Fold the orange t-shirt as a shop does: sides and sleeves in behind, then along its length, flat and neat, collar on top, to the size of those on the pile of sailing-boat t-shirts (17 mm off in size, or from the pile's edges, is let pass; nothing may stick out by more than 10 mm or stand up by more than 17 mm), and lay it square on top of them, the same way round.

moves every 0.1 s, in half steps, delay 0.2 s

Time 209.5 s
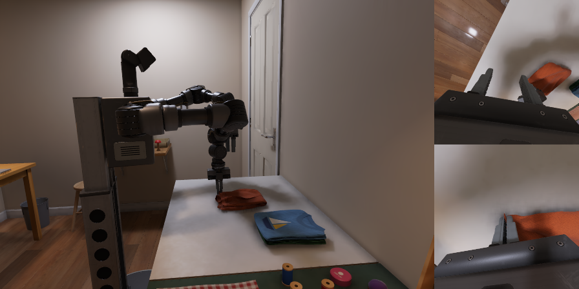C511 R498617536502600500600498509004e514515487 L515574587501599485542486410058e468491634

R504456499500500502500
R506448499
R510442499502500502500
R512440500502500502500
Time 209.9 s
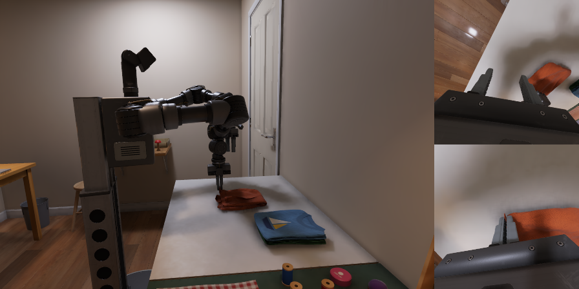C511 R499609536502600500600498509004e514508485 L515574587501599485542486410058e468491634

R516442498502500500500
R523444497504500499500
R531446496506500497500
R539448495508500497500
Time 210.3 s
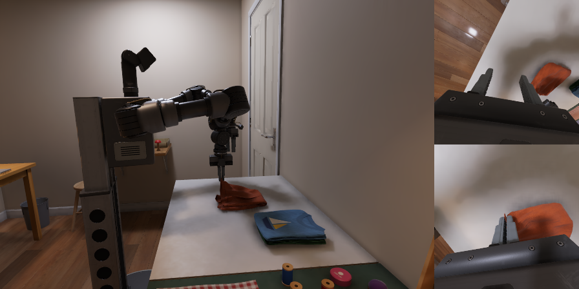C511 R502597536501600502600498509004e514500481 L515574587501599485542486410058e468491634

R549448492508500497500
R556450489509500495500
R558452487509500495500
R558458487509500495500
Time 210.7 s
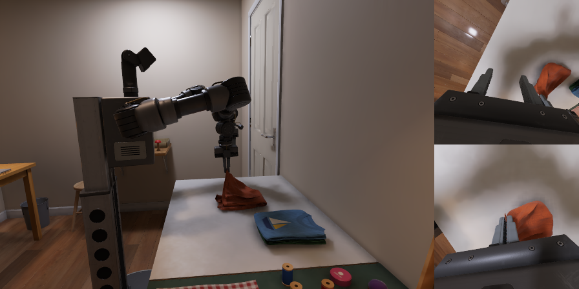C511 R510586534504600507600496509004e514493472 L515574587501599485542486410058e468491634

R560462485509500495500e497478459
R561466483509500495500e497482459
R555470481509500495500e497486457
R553474480511500495500e497492457
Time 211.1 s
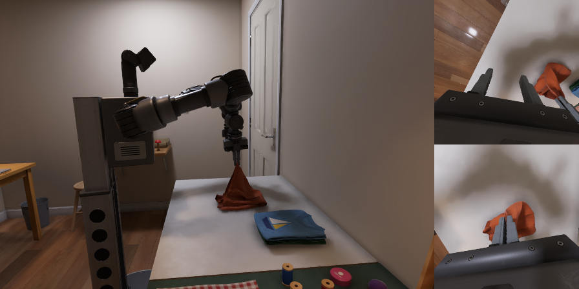C511 R523577531507599513599492508004e514488463 L515574587501599485542486410058e468491634

R553476476511500493500
R554478473511500495500
R552478468511500495500
R553480466511500495500
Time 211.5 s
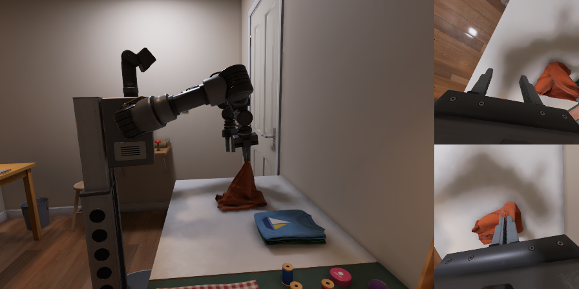C511 R534572527511597521599487508004e513487453 L515574587501599485542486410058e468491634

R553482464511500495500
R553486460511500495500
R549488460511500495500
R545490463511500495500
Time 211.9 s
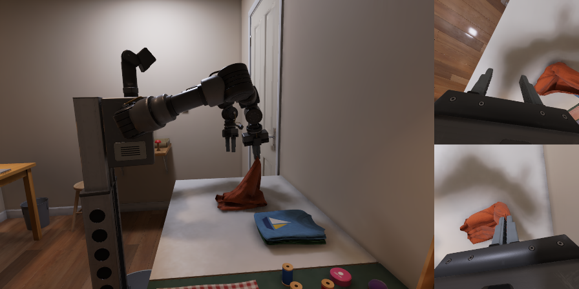C511 R545568519513595528599484507004e512488443 L515574587501599485542486410058e468491634

R536494468508502497500
R530496473506500497500
R523498481
R518498486502500498500
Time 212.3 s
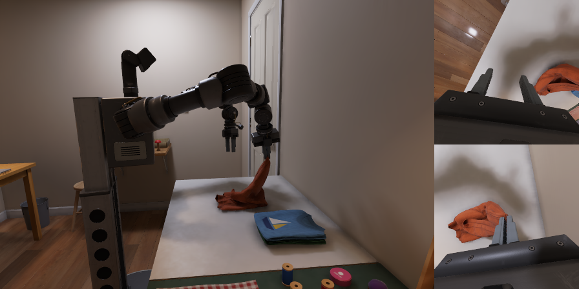C511 R554566512516593534598481505004e511491435 L515574587501599485542486410058e468491634

R509500491
hold
hold
hold
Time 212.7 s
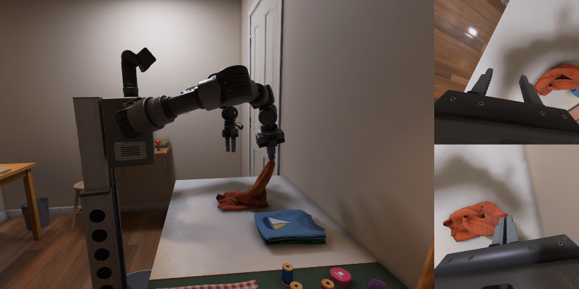C511 R557566509517592536598480505004e511491434 L515574587501599485542486410058e468491634

R500498502
hold
hold
hold
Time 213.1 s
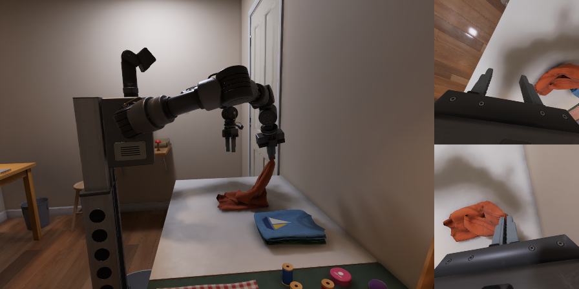C511 R557566510517592536598480505004e511491434 L515574587501599485542486410058e468491634

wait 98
R500496500500502500500 L498498498501500496500
R500490502500506502500 L497498494499502494500
R498484504500510502500 L495496491499502492500
R498480504500514502500 L495496489499502492497
R497476506499516504500 L496496485500502488497
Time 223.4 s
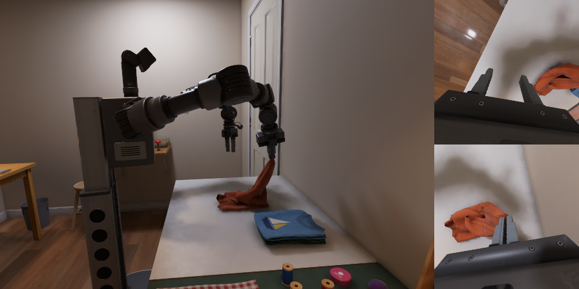C511 R557564510517592535598482501004e511490435 L515574586504599485540485410058e467491635

R499472506499518506500 L494496483500504486500
R499470508499522506500 L491496479500504484500
R497466510499526506500 L491494477498506482500
R497462510499528508500 L491494475499506480500
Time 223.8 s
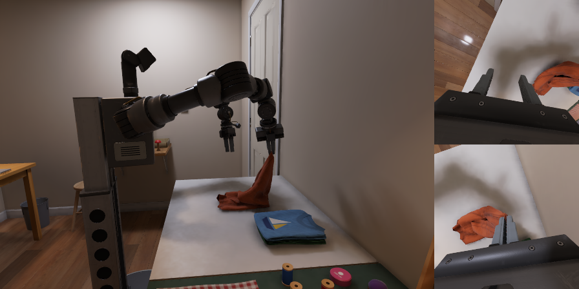C511 R557559511518593533598485488004e510487437 L513573582513598485537481409055e465491638

R497460512499528508500 L491496475499506480500
R496462514499528508500 L493496473499506480497
R497462512499528508500 L493498473499506480500
R497462512497528508500 L493498473499506480500
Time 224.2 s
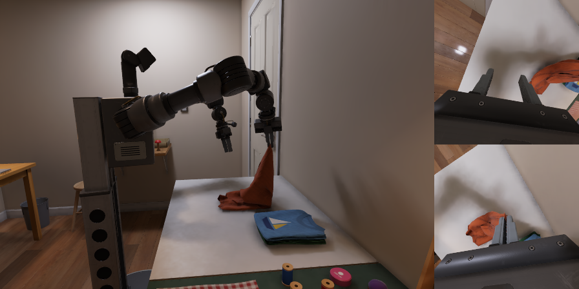C511 R556551513519594528594490469004e510482442 L512572577527595483530475408055e464491640

R496462514497528508500e492468535 L495498473499504480500
R496464516499530508500e488464535 L495496475499504480500
R496466514499528508500e486462532 L495496475501506480500
R496466514499528506500e486466532 L495498473503506480500
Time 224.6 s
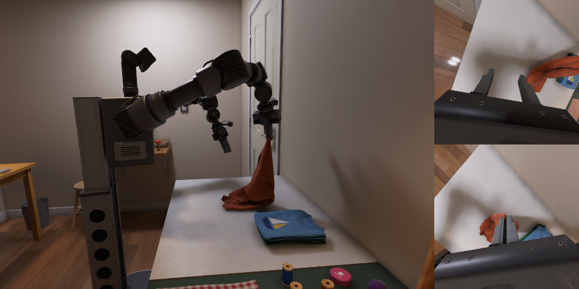C511 R555544516519595523587495450004e508476449 L511572571539590481522470407052e464492640

R496464516499528504500e484466532 L497498473503506480497
R496466516500530502500e482468530 L497500473505504478497
R496464518500530502500e482470530 L497500475505504478500
R496466518500530502500e482470532 L497502475504504480500
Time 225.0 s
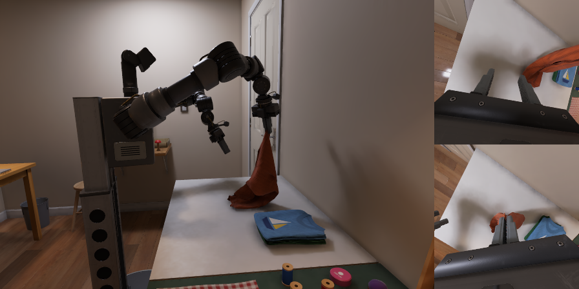C511 R555537519520596519575498433004e505469455 L510572566552584481514470406049e467492636

R496468518500530502500e478468533 L499504476506504481500
R496468518500530500500e479472536 L499504476507506479500
R496468520500530500500e479474538 L497504473507506479500
R496468520500530500500e477474539 L497506475504504480500
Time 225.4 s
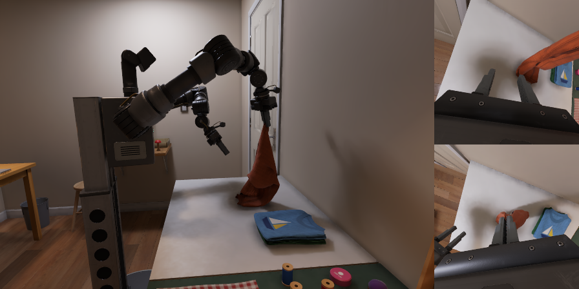C511 R554530523523596515559499419004e501463463 L510572561563576482506472404049e471493629

R495468522500530502500e476478543 L499508474504504480500
R493468521500528502500e476480545 L499508476506504481500e527494429
R493470521500528502500e474478547 L499506474507504479500e525478410
R494470519500528500500e474482547 L499508474506504481500e523472396
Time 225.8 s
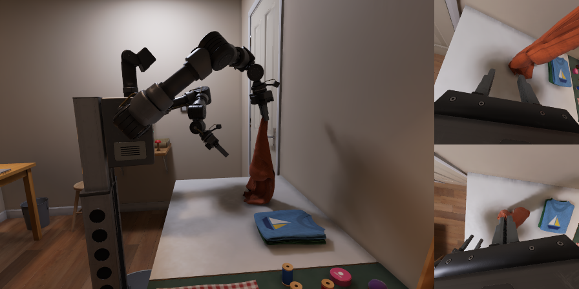C511 R553523527524597510540499409004e497458471 L509574556572567483500475403049e477493617

R494472519502528500500e476486547 L499508476506504481500e520478390
R496474520502526500500e476488545 L501508480506502483500e515484383
R496478518500522502500e478492544 L502508482504502484500e507486380
R496482516500518502500 L502508484503502488500e499486381
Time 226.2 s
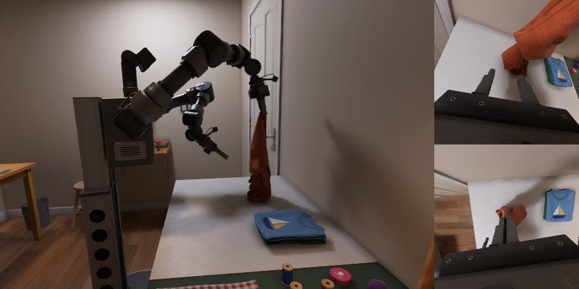C511 R552518531525597506521500402004e491455481 L509575551580557483494480402049e481489595

R496486514500514500500 L502504486503502490500e492488388
R497490510500512500500 L501502490503502492500
R497492506500508500500 L501502492501502492500
R499496504500506500500 L500502498501500496500
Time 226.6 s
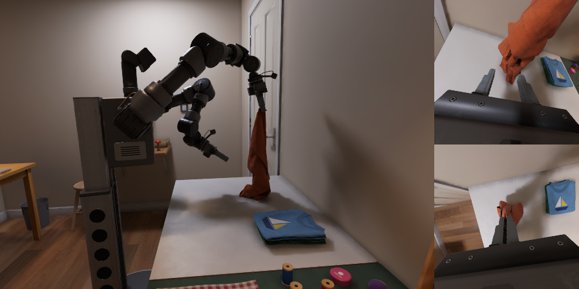C511 R551515534525597503511500401004e489455488 L510576548584551482490482402049e480487574

R500498502
hold
hold
hold
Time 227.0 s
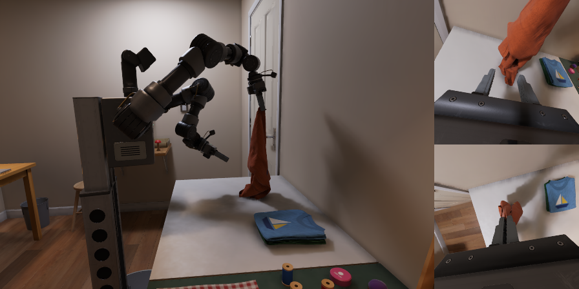C511 R551514535525597502508500400004e488455489 L510577547585550482490482402049e479488568

hold
hold
hold
hold
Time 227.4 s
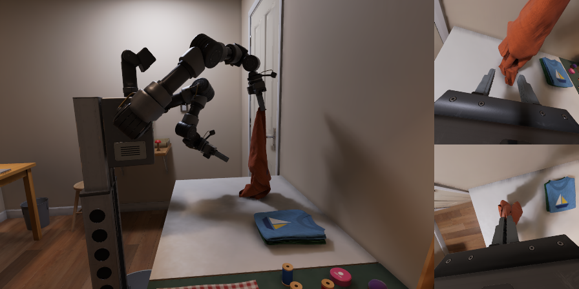C511 R551514535525597502508500400004e488455489 L510577547585550482490482402049e479488568

hold
hold
hold
hold
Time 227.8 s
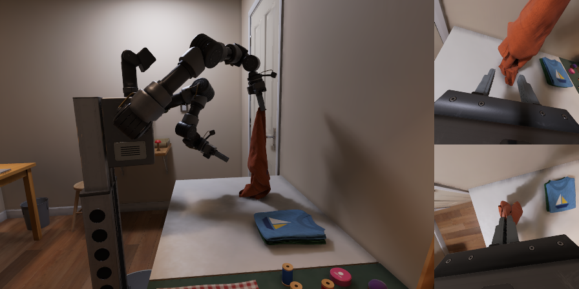C511 R551514535525597502508500400004e488455489 L510577547585550482490482402049e479488568

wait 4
R498500500500496500500 L502500502502502500500
R498500500498492500500 L503498506502506502500
R500498500496490499500 L505498511501508504500
R499500504496486501500 L510494513502510502500
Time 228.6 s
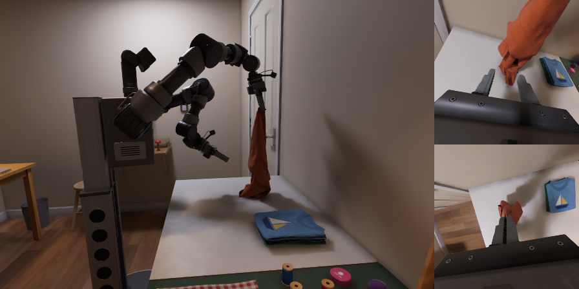C511 R551514534525597503511500401004e488455489 L510577548584551481488483402049e480488576

R498500504496484501500 L512490516504514502500
R498498500496482499500 L512488518504516502497
R496498498496478499500e491488493 L514486520504518502500
R496498498494474499500 L514484520504520502500
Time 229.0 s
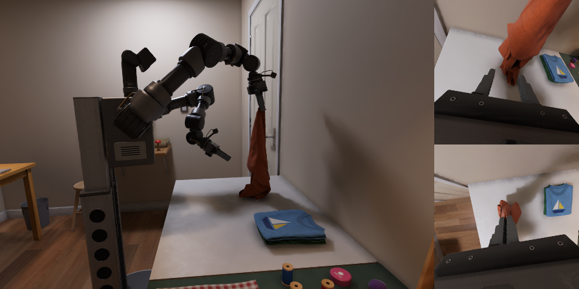C511 R551514535524597502522497403004e488454489 L513576551581553476481486403049e479497614

R497498496494472499500 L515484522506522503500
R497498496492470501500 L518486520506526503500
R499498496492468501500 L518488518505526505500
R498498500492466501500 L516492516505526505500
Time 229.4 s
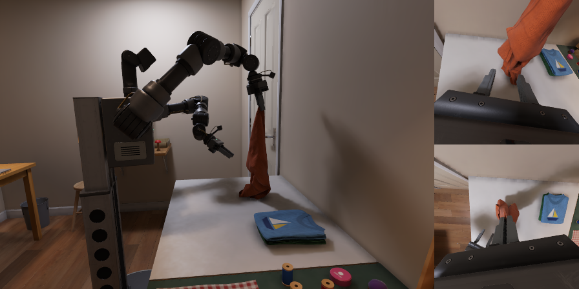C511 R550514534524597503541492409004e486452488 L516573556576557467467489406046e467509640

R498498498494468499500 L515494512504524502497
R496500498494468499500e503498492 L513496508498524498500
R497498496494468499500 L512498503495524493500
R496500498492468501500 L512498503493522491500
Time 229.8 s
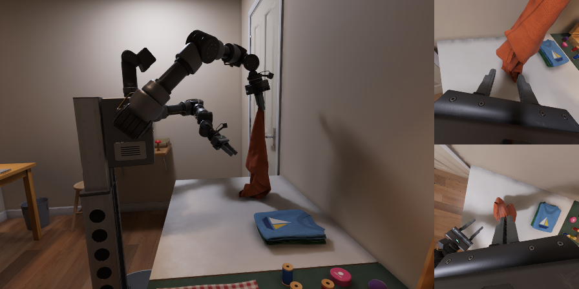C511 R550514534523597503561488421004e485451487 L519572558568559456452491413046e460513650

R498498498492468501500 L511498505493522491500
R496498499492468501500e504504502 L511498505491522491500
R496498498492468499500 L512496503491522491500
R498500498492468499500 L512496502491522491500
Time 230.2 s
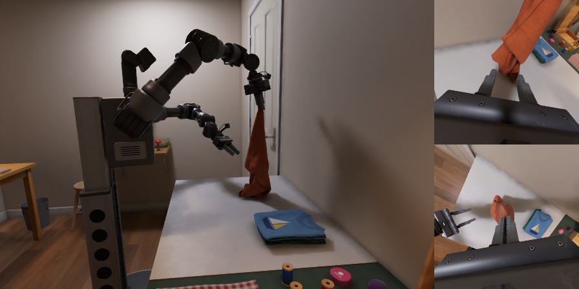C511 R549513534522597503577484438004e485451487 L522571559563552443438490422043e454520656

R499498496492468501500 L510498503491522491500
R496498498494468501500e502502500 L508498503491522491500
R496498498494468499500 L508498503491522491500
R498500498492468499500 L508498501491522491500e498506502
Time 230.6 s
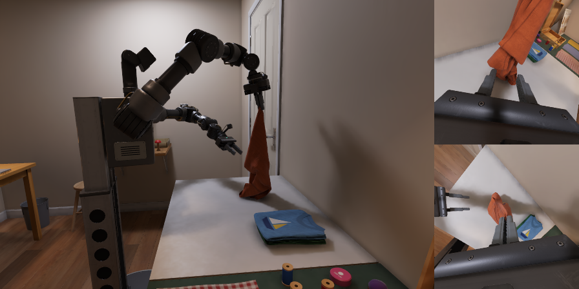C511 R549513533521598503589482459004e485450487 L524571560556544430426490434043e450525659

R499498496492468501500 L508500501493522491500e500510498
R496498498492468501500e502502500 L506500501493522491500e502512496
R496498498492468499500 L504500502491522493500
R498502498492468499500 L504502501491522493497
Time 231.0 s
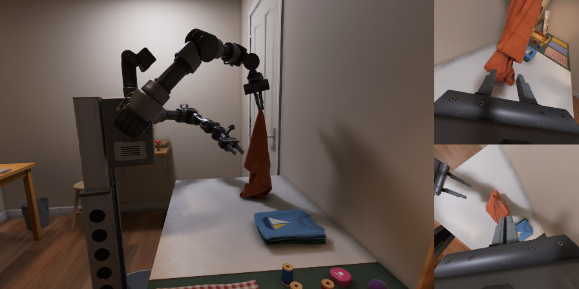C511 R548513533521598503596480481003e485450487 L526571560547537419415492447043e450527659

R498498498494470501500 L504500501491522491500
R496498498494470501500e502502500 L502502498493522491500
R496498498494472499500 L500502498493520493500
R498500498494474499500 L500502498495518493500
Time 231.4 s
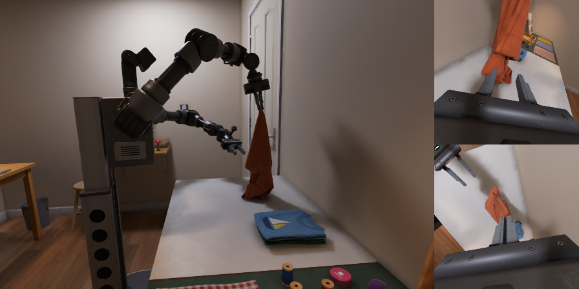C511 R548513532520598502598480504003e484450487 L526571560535529411408494462040e451530657

R498500498494478501500 L500504500495514493500
R498498500496482501500 L498502500495512495500
R498498500496486499500 L498502498496510498500
R498498498498490500500 L498500498498508498500
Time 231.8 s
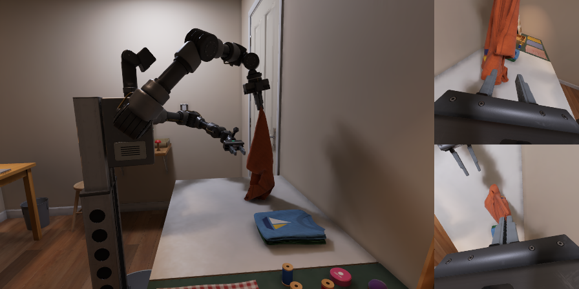C511 R547513532519598502596481521003e484450487 L526572560526524406404497473040e453532655

R498500498498494500500e504504499 L498500498498504498500
L500500500
hold
hold
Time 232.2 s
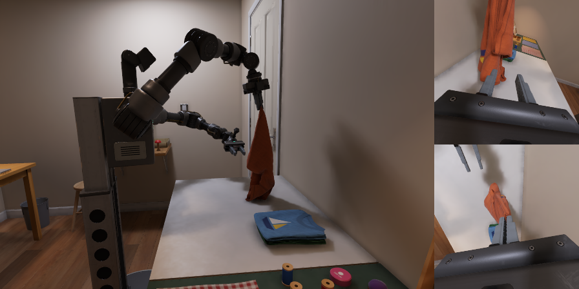C511 R547513532520598502595481526003e484450487 L526572560523522405403498476040e454532654

hold
hold
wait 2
R500500498500498500500
hold
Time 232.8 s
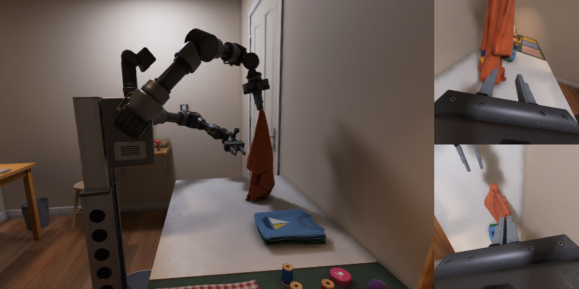C511 R547513532520598501595481525003e484450487 L526572560523522405403498476040e454532654

hold
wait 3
R498498500500498500500 L498500498500500502500
R496498499500496500500 L499500496498502504500
R494498499498492500500 L501498492497502506500
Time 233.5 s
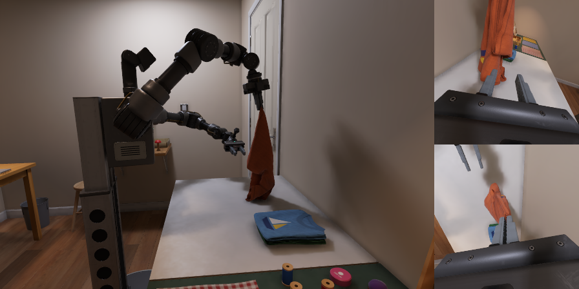C511 R547513532519598502595481526003e484450487 L526572560523522405403497476040e454532654

R492498499498488500500 L502498488497504510497
R490498499498486500500 L502498486495504511500
R488498498496484499500 L500498486495504511500
R488500498496484499500 L500498486495504511500
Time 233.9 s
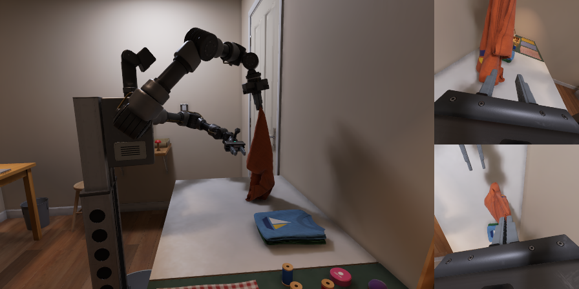C511 R546513532519598502593481532003e483449486 L526571558520521404403492478038e456533652

R488498498496484499500 L502496486494504513500
R488498498498484500500 L502498486494504513500
R488498498498484500500 L502496484494504513497
R488498498498484500500 L502498486494504513500
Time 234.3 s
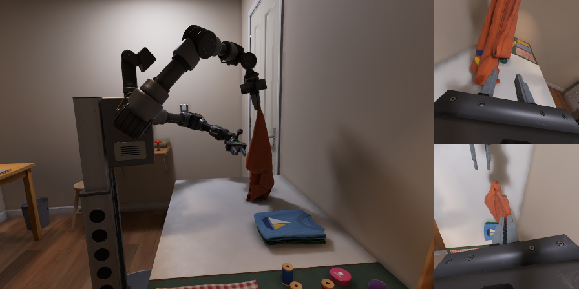C511 R544513531520598501588482543003e482447484 L527571555515519403403482482037e458535650

R488498498496484499500e499498492 L500496484492504513500
R488500498496484499500e503500492 L500496486493504511500
R488500498496484499500e501500492 L500498486495504511497
R488498498496484499500 L502498486494504513500
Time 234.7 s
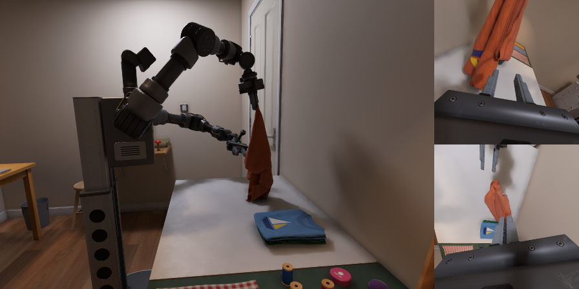C511 R541513531520598502583482553003e482446482 L527570552511516402405472485034e460537647

R488498498496484499500 L502496486494504513500
R490498499498486500500 L502496488495504511500
R492498499498488500500 L501498490495504509500
R494498499498490500500 L501498490497502508500
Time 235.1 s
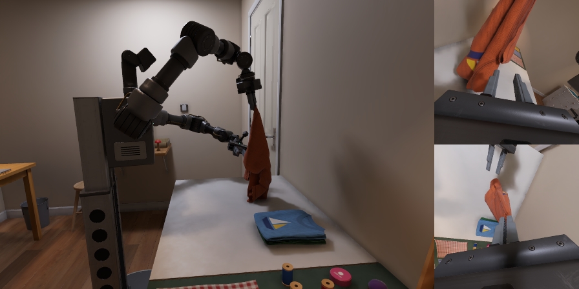C511 R539513531520598502576484563003e481445481 L527570550506512401408463490031e462539644

R494500499498492500500 L501498492497502506500
hold
hold
hold
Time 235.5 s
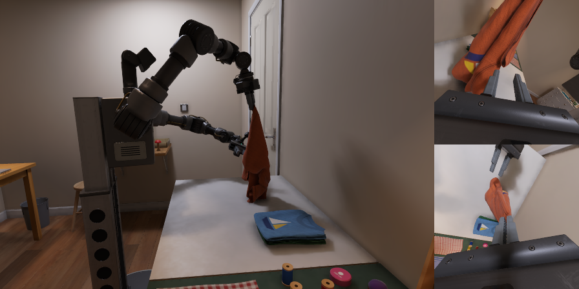C511 R538512531520598502572484568003e480444480 L527570548504510401410458492031e463540642

hold
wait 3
L503496490500500500507
L509494479
L512492469
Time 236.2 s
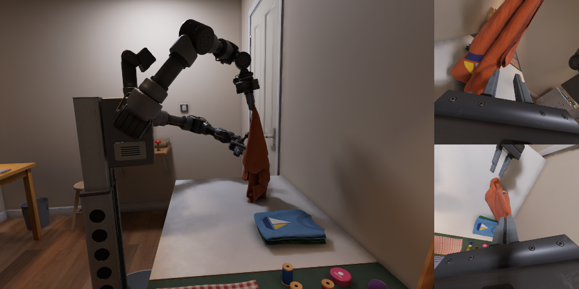C511 R538512531520598502572484568003e480444480 L528569547504510401410458492031e463540642

L512492467
L510492467
L506494467
L504498466
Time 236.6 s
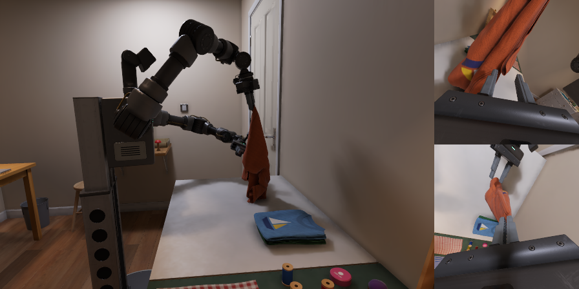C511 R538512531520598502572484568003e480444480 L530568541504510401409458493038e466540638

L502500468
L502502470
L501502474
L499500478
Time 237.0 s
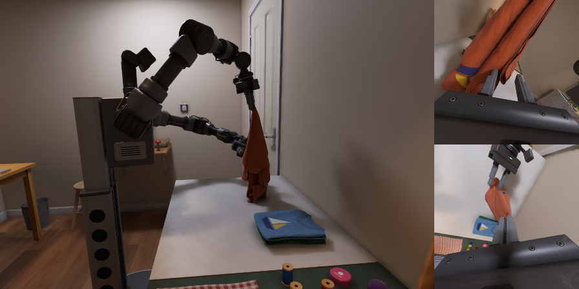C511 R538512531520598502572484568003e480444480 L531568534504510401410458492038e469541634

L498500484
L499500490
L501500494
hold
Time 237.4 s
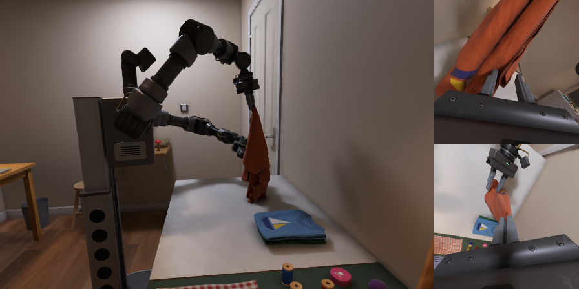C511 R538512531520598502572484568003e480444480 L531568531504510401410458492038e470541632

hold
hold
hold
hold
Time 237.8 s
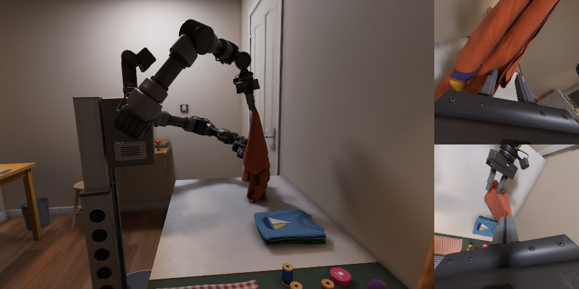C511 R538512531520598502572484568003e480444480 L531568530504510401410458492038e470542631

hold
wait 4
L498500498500500500493
L497500496
L495500493
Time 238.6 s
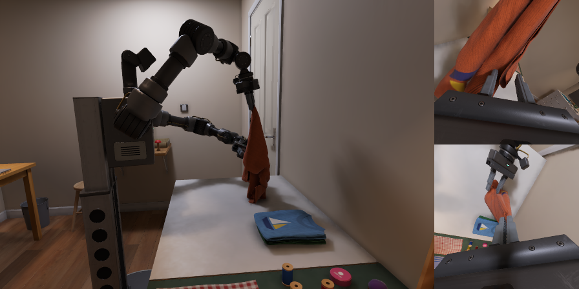C511 R538512531520598502572484568003e480444480 L531568530504510401410458492038e470542631

L495498493500500500493
L495498495500500500493
L496500498500500500493
L498500500500500500493
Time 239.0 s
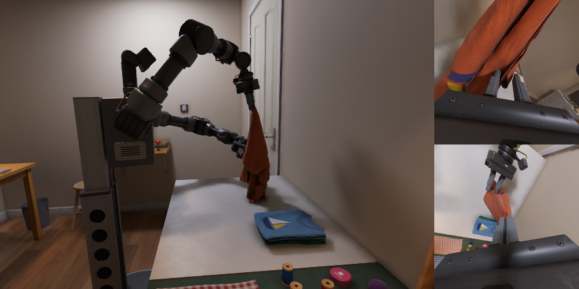C511 R538512531520598502572484568003e480444480 L530568529504510401410458492024e470542631

L500500500500500500493
L500498500500500500493
L500500500500500500495
L498500500500500500496
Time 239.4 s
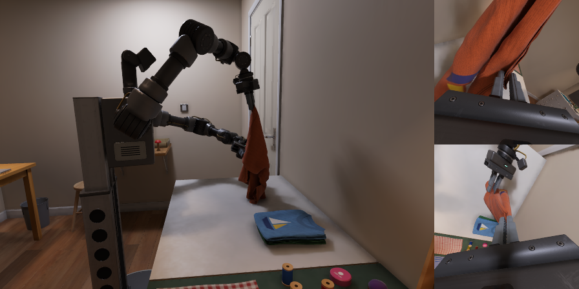C511 R538512531520598502572484568003e480444480 L530568529504510401410458492010e470542632

L498500500500500500497
hold
hold
L500500500500500500497
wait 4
R500498500500502500500 L496498499502500498500
R500498500502504500500 L492498499504498499500
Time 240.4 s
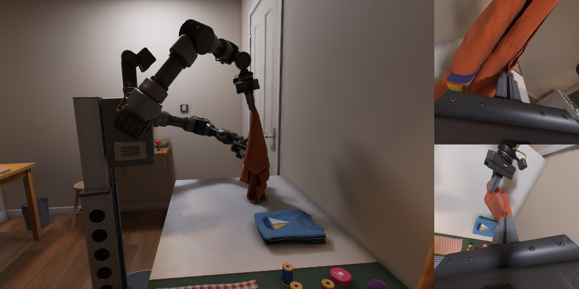C511 R538512531520598502572484568003e480444480 L530568529504510401410458492003e470542632

R500500500502508500500 L488498498504498499500
R498500500502510500500 L484500498506498499500
R500498500502512500500 L482498498508498499500
R500498500502516500500 L478496499508496499500
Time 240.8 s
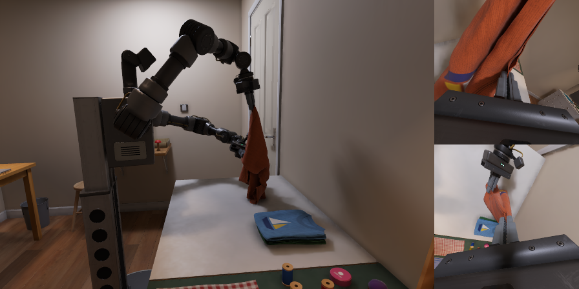C511 R538512531520598502575483564003e481445480 L527568529505513401409459490003e469540634

R500498500504518501500 L474496499510496497500
R498498500504520501500 L472494498510496497500
R500498498504522501500 L470492496512496498500
R500498498504524501500 L468490496514494498500
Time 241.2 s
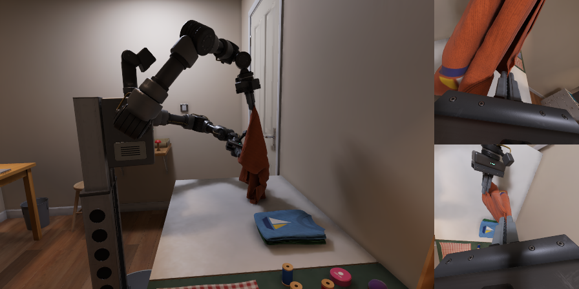C511 R538512531520598502583482554003e481445480 L522567529508520402409462484003e467536638

R500498498506526501500 L466488498517494496500e496458518
R500496498506526501500 L464488497517494496500
R501496496506528501500 L464484495517494496500
R502498496504528499500 L464484495517494496500
